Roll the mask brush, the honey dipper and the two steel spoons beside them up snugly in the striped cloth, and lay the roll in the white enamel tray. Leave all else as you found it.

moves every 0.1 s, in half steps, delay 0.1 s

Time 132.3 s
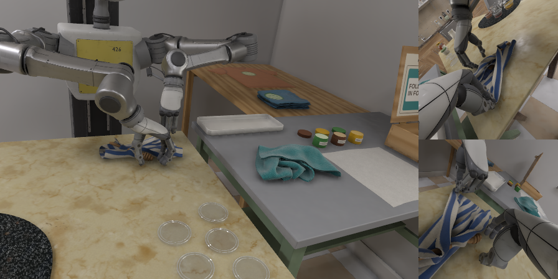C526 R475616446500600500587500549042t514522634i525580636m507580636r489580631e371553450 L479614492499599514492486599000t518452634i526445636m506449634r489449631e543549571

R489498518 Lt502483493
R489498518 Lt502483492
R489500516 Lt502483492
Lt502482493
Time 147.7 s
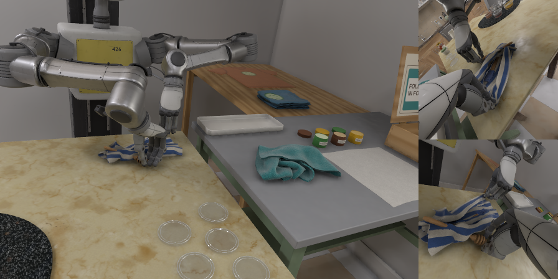C526 R472617444500600500548500588002t517541634i525567635m506550635r489553631e383561453 L478615492499599513492487599000t518453634i526444636m506449634r489448631e543550571

L500506500t497518501i499485500m500487501r500489499
Li499488500m500491501r500492500
L498494501t499505500i499496499r500496500
L498484501m500497500
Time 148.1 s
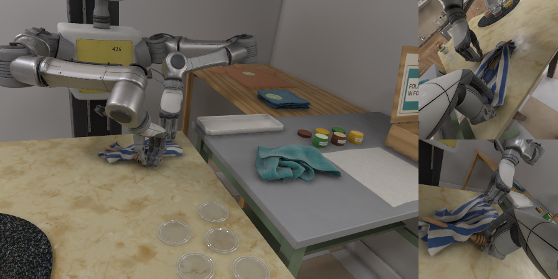C526 R472617444500600500548500588002t517541634i525567635m506550635r489553631e383561453 L479617492499599514492486599022t515469634i525429636m507433635r489432631e543551571

L498474501t500499500i500501500
L498458501
L498448501
L498460499
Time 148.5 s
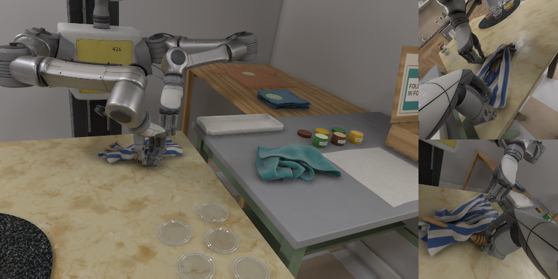C526 R472617444500600500548500588002t517541634i525567635m506550635r489553631e383561453 L479612493499599514492486599024t515470634i525429636m507430635r489429631e543548572

hold
hold
hold
hold
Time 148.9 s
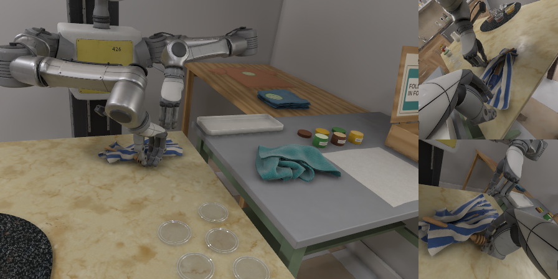C526 R472617444500600500548500588002t517541634i525567635m506550635r489553631e383562453 L479607492499599514492486599024t515469634i525429636m507430635r489429631e542545572

L478490475t500499500i500501500r500501500
L459482447t501495500i500505500m500504500r500504500
L446478431t501494500i500506500m500505500r500505500e463490417
L446482431496498499500t501495500i500506500r500505500e461492423
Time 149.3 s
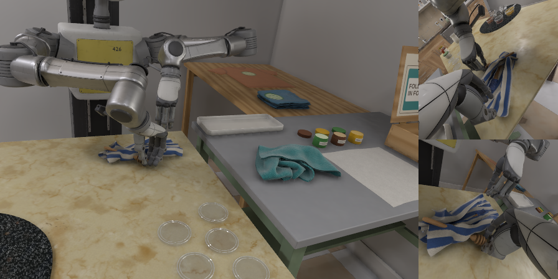C526 R473617444500600500548500588002t517541634i525567635m506550635r489553631e383561453 L475605487499599514492486599021t515468634i525431636m507430635r489430631e540544566

L447488429488496499500t501495500i500506500m500505500r500505500e462502427
L447494427482494499500t501495500i500506500m500505500r500505500
L447500427478492498500t501495500i500506500m500505500r500505500
L446502425478492496500t501495500i500507500m500505500r500505500
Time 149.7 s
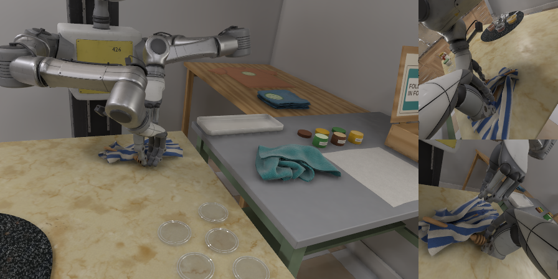C526 R472617444500600500548500588002t517541634i525567635m506550635r489553631e383562453 L464603472500600508490492599007t517461635i525439636m507437635r489437631e531544550

L445502427478492496500t501495500m500505500r500505500
L445502427478492498500t501496500m500505500r500505500
L451506430478492498500t500497499i500504499m500501500
L459514439480492499500t501491497i499506497m500502499e457530451
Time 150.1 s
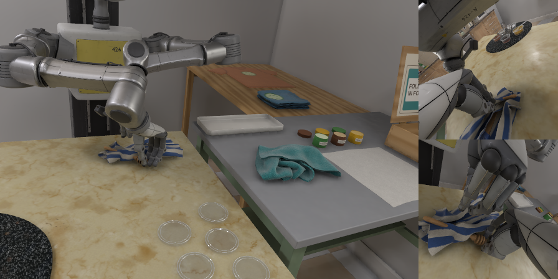C526 R472617444500600500548500588002t517541634i525567635m506550635r489553631e383562453 L453603456502600494484507599000t517456635i525444636m507443635r489443632e522549536

L473528455t501492498i499505498
L487540472t500495499i499503499m500501500
L498546485
L498544491t500498499i499503499
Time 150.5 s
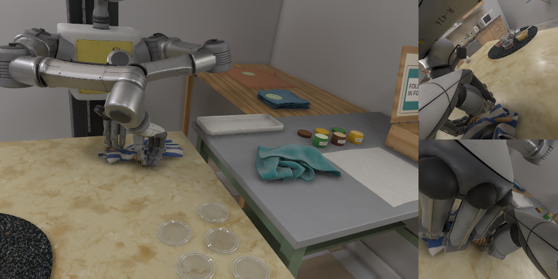C526 R472617444500600500548500588002t517541634i525567635m506550635r489553631e383562453 L447609445503599486481515597000t518454634i526444636m507444635r489445631e515554528

L499538496498500499500t500498499
L501528498t501493497i498508497m500502499r500504500
L499514502t501486495i497512496m500503498
L499504502t502481492i497514494m499505497
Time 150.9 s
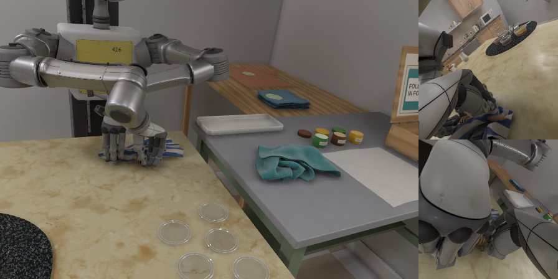C526 R472617444500600500548500588002t517541634i525567635m506550635r489553631e383562453 L447616443503599485481515597000t518455634i525444636m507444635r489445631e514561527

Lt502482493
Lt502483493
Lt501484493m500502499
Lt501484494
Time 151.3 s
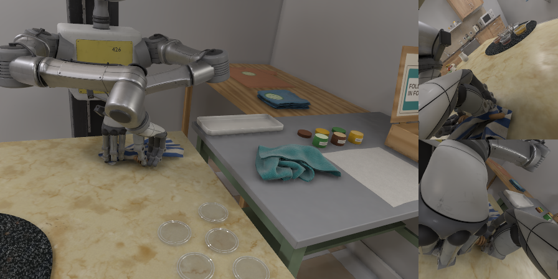C526 R472617444500600500548500588002t517541634i525567635m506550635r489553631e383562453 L447618443503599485481516597000t518452633i527445636m506447633r489449631e514561527

L499500502t501484494
L499502502t501485494
L499504502t501485494
Lt501485493
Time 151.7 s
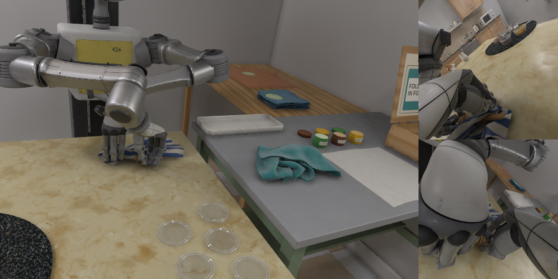C526 R472617444500600500548500588002t517541634i525567635m506550635r489553631e383562453 L447618443503599485481516597000t518451634i527445636m506447633r489449631e514561527

L500504500t501485493
L500506500t501485494
Lt501485494
Lt501485494
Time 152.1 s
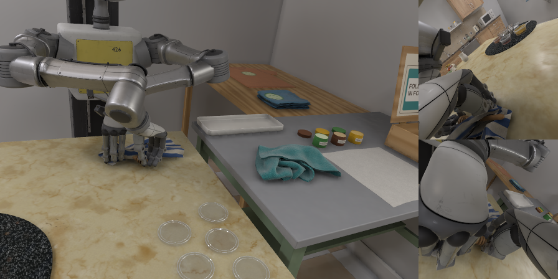C526 R472617444500600500548500588002t517541634i525567635m506550635r489553631e383562453 L447618443503599484481516597000t518451633i527445636m506447633r489449631e514562527

Lt501485494
Lt501485494
Lt501486494
Lt501486494
Lt501486494
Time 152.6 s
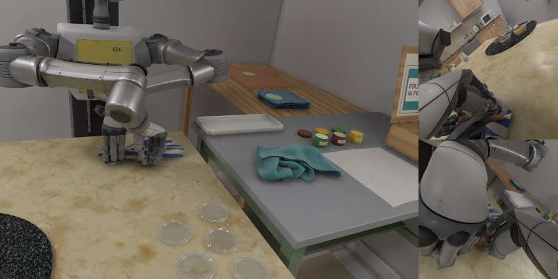C526 R472617444500600500548500588002t517541634i525567635m506550635r489553631e383562453 L447618443503599484481516597000t518450633i527444636m506447633r489449631e514562527

Lt501486494
Lt501486494
Lt501486494
Lt501486494
Lt501486494
Lt501486494
Lt501486494
Lt501486494
Lt501486494
Lt501486494
Lt501486494
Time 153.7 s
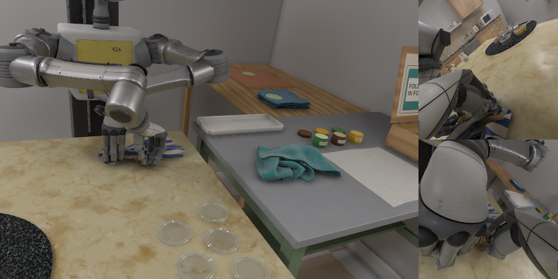C526 R472617444500600500548500588002t517541634i525567635m506550635r489553631e383562453 L447618443503599484481516597000t518450633i527444636m506447633r489449631e514562526

Lt501486494
Lt501486494
Lt501486494
Lt501486494
Lt501486494
Lt501486494
Lt501486494
Lt501486494
Lt501486494
Lt501486494
Lt501486494
Lt501486494
Lt501486494
Lt501486494
Lt501486494
Lt501486494
Lt501486494
Lt501486494
Lt501486494
Lt501486494
Lt501486494
Lt501486494
Lt501486494
Lt501486494
Lt501486494
Lt501486494
Lt501486494
Lt501486494
Lt501486494
R502500501 Lt501486494
R508500500 Lt501486494
R515498498 Lt501486494
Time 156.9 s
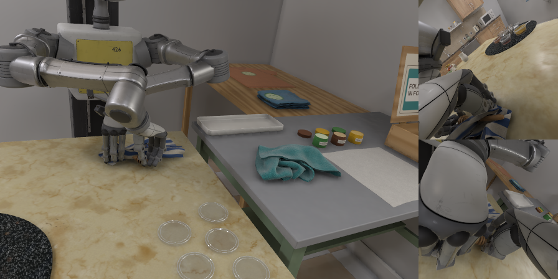C526 R472617444500600500548500588002t517541634i525567635m506550635r489553631e383562453 L447618443503599484481516597000t518450633i527444636m506447633r489449631e514562526

R518498497 Lt501486494
R518498497 Lt501486494
R517498498 Lt501486494
R519498499 Lt501486494
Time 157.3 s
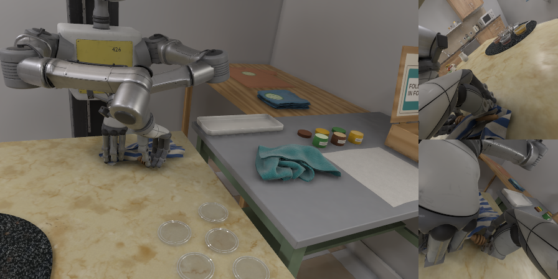C526 R476617443500600500548500588002t517541634i525567635m506550635r489553631e388562454 L447618443503599484481516597000t518450633i527444636m506447633r489449632e514562526

R518500497 Lt501486494
R518500497 Lt501486494
R518498497 Lt501486494
R517498498 Lt501486494
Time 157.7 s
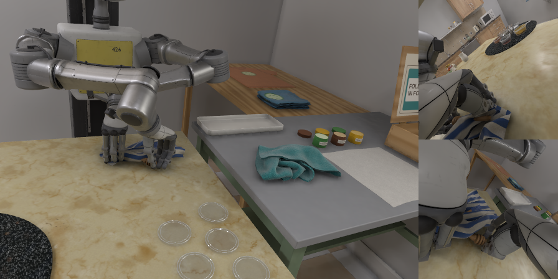C526 R480617442500600500548500588002t517541634i525567635m506550635r489553631e393563457 L447618443503599484481516597000t518450633i527444636m506447633r489449632e514562526

Lt501486494
Lt501486494
Rt501506498 Lt501486494
Lt501486494
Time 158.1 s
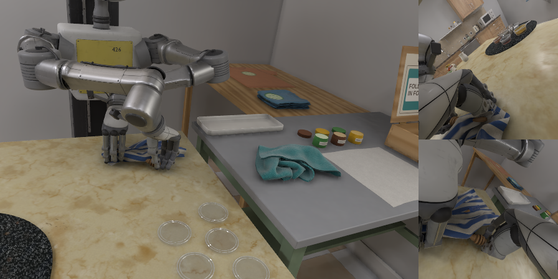C526 R482617442500600500548500588002t517541634i525567635m506550635r489553631e397563458 L447618443503599484481516597000t518450633i527444636m506447633r489448632e514562526

Lt501486494
Rt500506498 Lt501486494
Lt501486494
Lt501486494
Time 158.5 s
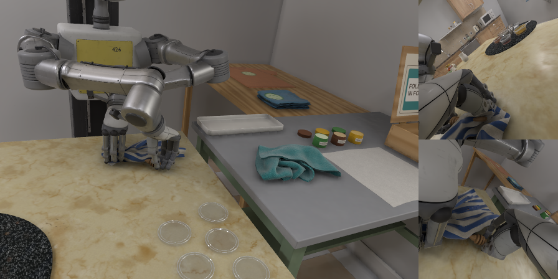C526 R482617442500600500548500588001t517541634i525567635m506550635r489553631e397563458 L447618443503599484481516597000t518450633i527444636m506447633r489448632e514562527

Lt501486494
Lt501486494
Lt501486494
Lt501486494
Lt501486494
Lt501486494
R501498502 Lt501486494
R506498502 Lt501486494
R511498499 Lt501486494
R513500497 Lt501486494
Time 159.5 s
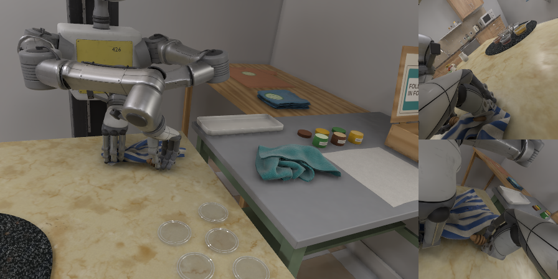C526 R483617442500600500548500588001t517541634i525567635m506550635r489553631e398563459 L447618443503599484481516597000t518450633i527444636m506447633r489448632e514562527

R515500500 Lt501486494
R513498499 Lt501486494
R513498499 Lt501486494
R513498499 Lt501486494
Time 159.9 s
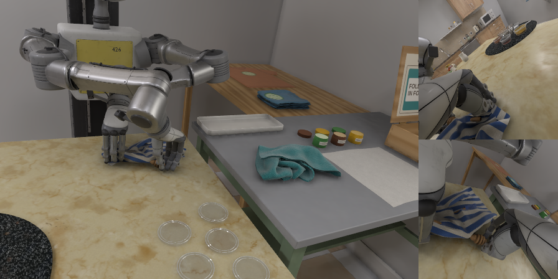C526 R485617441500600500548500588001t517541634i525567635m506550635r489553631e403563462 L447618443503599484481516597000t518450633i527444636m506447633r489448632e514562526

R512500501t501507498i500495499 Lt501486494
Rt500506498i500497500m500502499r500502500 Lt501486494
R499498502t499497501i501504501m500504500 Lt501486494
Rt500500501i500501501r500502500 Lt501486494
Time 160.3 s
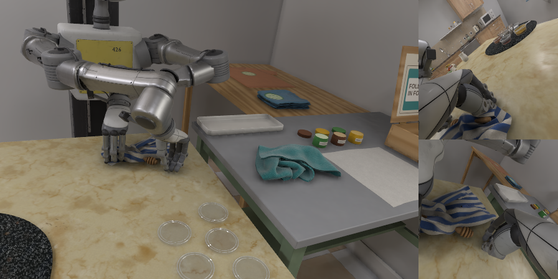C526 R488617441500600501548499588000t518544633i524562634m506552635r489553631e408563466 L447618443503599484481516597000t519450633i527444636m506447633r489448632e514562526

Rt500501501i500498501 Lt501486494
Lt501486494
Ri500495500 Lt501486494
R495492505t499495500i500500499m500506500r500507500 Lt501486494
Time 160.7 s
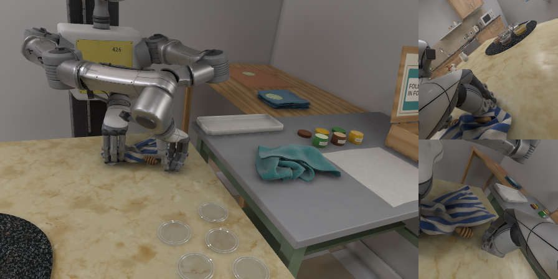C526 R488617440500600500548500588000t518545634i525561636m506555635r489555631e409563466 L447618443503599484481516597000t519450633i527444636m506447633r489448632e514562526

R488478507500502500500t499491500i500505500m500510500r500511500 Lt501486494
R481468509t498488500i500509500m500512500r500511500 Lt501486494
R476466512500502500500t498488500i500511500m500512500r500512500 Lt501486494
R473474515t498490500i500510500m500510500r500510500 Lt501486494
